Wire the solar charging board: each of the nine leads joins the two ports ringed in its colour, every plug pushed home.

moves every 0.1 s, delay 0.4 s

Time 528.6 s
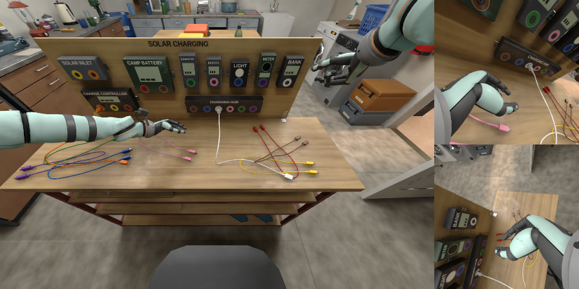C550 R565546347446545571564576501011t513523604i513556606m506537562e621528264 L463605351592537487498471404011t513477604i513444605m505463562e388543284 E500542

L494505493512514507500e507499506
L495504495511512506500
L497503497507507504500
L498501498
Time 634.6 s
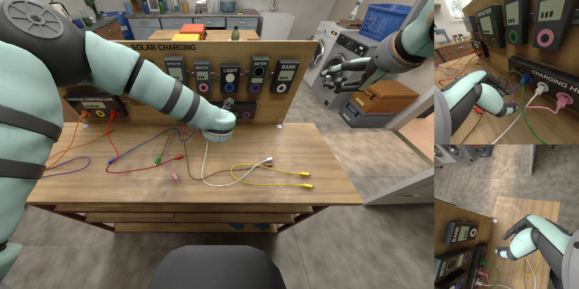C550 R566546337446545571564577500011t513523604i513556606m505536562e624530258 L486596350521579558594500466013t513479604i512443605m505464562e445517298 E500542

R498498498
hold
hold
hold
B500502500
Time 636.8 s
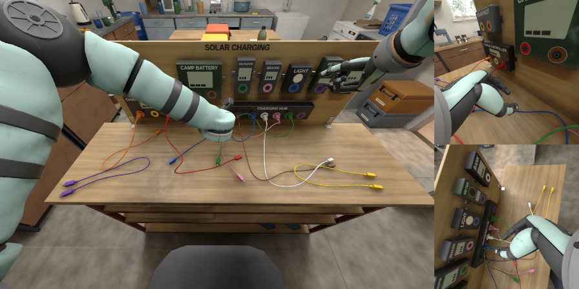C550 R566546337446545571564577500011t513523604i513556606m505536562e628530258 L486596350521579558594500466013t513479604i512443605m505464562e448517298 E500542

B501561500
B501557500
B500552500
B500546500
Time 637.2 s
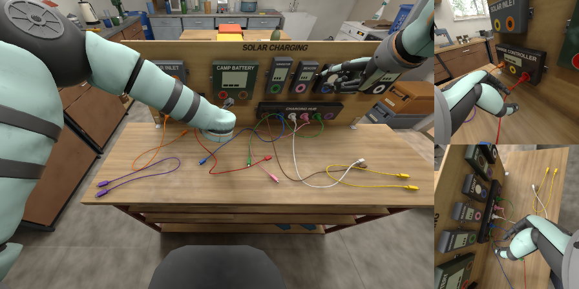C550 R566545337446545571564576500011t513523604i513556606m505536562e625530258 L486596350521579558594500466013t513479604i512443605m505464562e445517298 E500542

B501538500
B501531501
B500524501
B500516500
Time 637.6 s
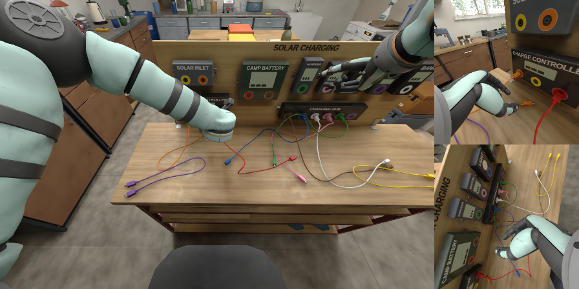C550 R566545337446546571565576500011t513523604i513556606m505536562e627530258 L486596350521579558594500466013t513479604i512443605m505464562e448517297 E500542

B500508500
hold
hold
hold
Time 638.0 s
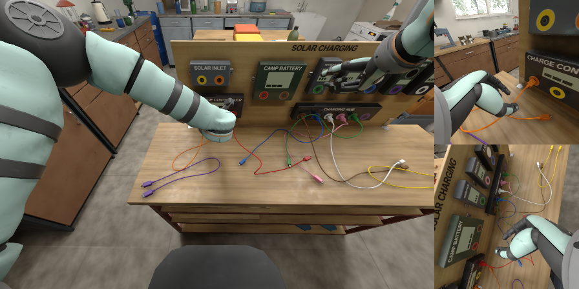C550 R566545337446546571565576500011t513523604i513556606m505536562e625530258 L487596350521579558594500466013t513479604i512443605m505464562e446517297 E500542

hold
R497498499
hold
hold
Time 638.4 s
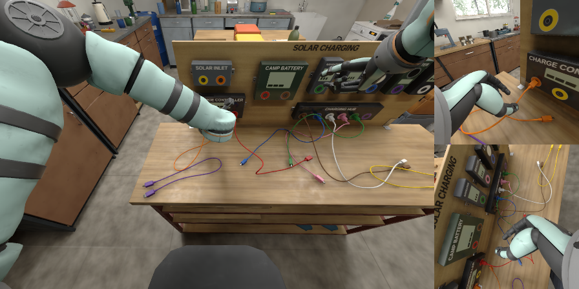C550 R566546337446545571564577500011t513523604i513556606m505536562e624530258 L486596350521579558594500466013t513479604i512443605m505464562e445517298 E500542

hold
L501501500
L508514508
L516527515
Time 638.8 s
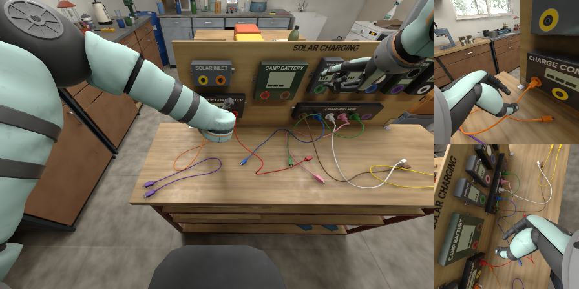C550 R566546337446545571564577500011t513523604i513556606m505536562e624530258 L486596350521579558594500466013t513479604i512443605m505464562e445517298 E500542

L517527515
L513521512
L507512507
L503506502
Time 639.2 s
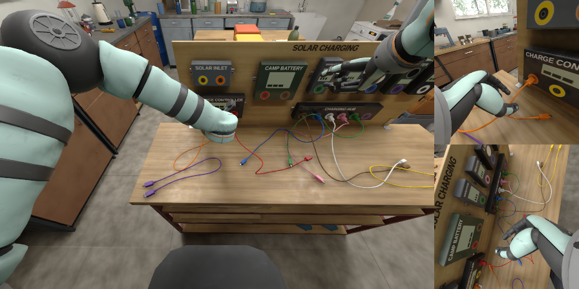C550 R566546337446545571564577500011t513523604i513556606m505536562e624530258 L490602354521579558594500466013t513479604i512443605m505464562e449524300 E500542

L501502500
hold
hold
hold
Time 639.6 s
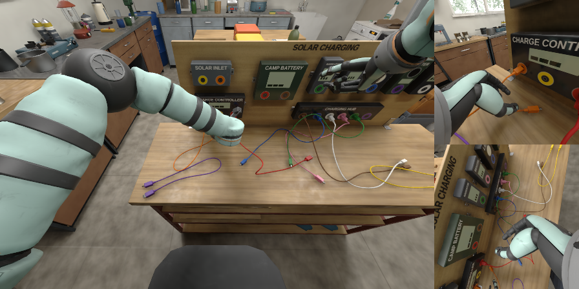C550 R566546337446545571564577500011t513523604i513556606m505536562e624530258 L494609357521579558594500466013t513479604i512443605m505464562e453530301 E500542

hold
hold
L498498499
hold
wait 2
